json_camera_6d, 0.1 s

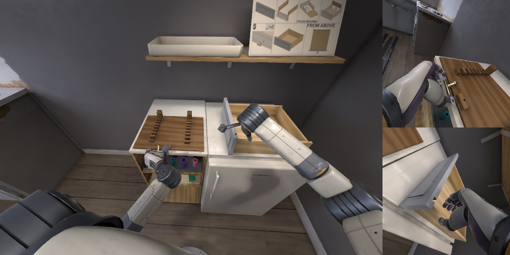R 267 35 610, 42 68 60, 5 -68 73, 29, tips 15 25 125, 21 69 126, 4 69 125, -13 69 122, -27 71 109. L -175 120 684, 6 -23 97, 100 4 -5, 43, tips 15 -7 124, 15 -86 126, 6 -44 74, -10 -40 66, -22 -39 60. Base. Head 22 43. Camera 574, 0 -73 -68
{"right": {"position": [0.267, 0.035, 0.610], "rotation": [-0.904, 0.277, 0.325, 0.054, -0.681, 0.731], "gripper": 0.029, "thumb": [0.015, 0.025, 0.125], "index": [0.021, 0.069, 0.126], "middle": [0.004, 0.069, 0.125], "ring": [-0.013, 0.069, 0.122], "little": [-0.027, 0.071, 0.109]}, "left": {"position": [-0.175, 0.120, 0.684], "rotation": [0.026, -0.972, -0.234, 0.998, 0.039, -0.052], "gripper": 0.043, "thumb": [0.015, -0.007, 0.124], "index": [0.015, -0.086, 0.126], "middle": [0.006, -0.044, 0.074], "ring": [-0.010, -0.040, 0.066], "little": [-0.022, -0.039, 0.060]}, "base": [0.000, 0.000, 0.000], "head": [0.382, 0.749]}

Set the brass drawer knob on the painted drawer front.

{"right": {"position": [0.267, 0.035, 0.610], "rotation": [-0.904, 0.277, 0.325, 0.054, -0.680, 0.731], "gripper": 0.029, "thumb": [0.015, 0.025, 0.125], "index": [0.021, 0.069, 0.126], "middle": [0.004, 0.069, 0.125], "ring": [-0.012, 0.069, 0.122], "little": [-0.027, 0.071, 0.109]}, "left": {"position": [-0.175, 0.126, 0.691], "rotation": [0.028, -0.974, -0.226, 0.998, 0.040, -0.048], "gripper": 0.043, "thumb": [0.015, -0.007, 0.124], "index": [0.015, -0.086, 0.126], "middle": [0.006, -0.044, 0.074], "ring": [-0.010, -0.040, 0.067], "little": [-0.021, -0.039, 0.060]}, "base": [0.000, 0.000, 0.000], "head": [0.381, 0.749]}
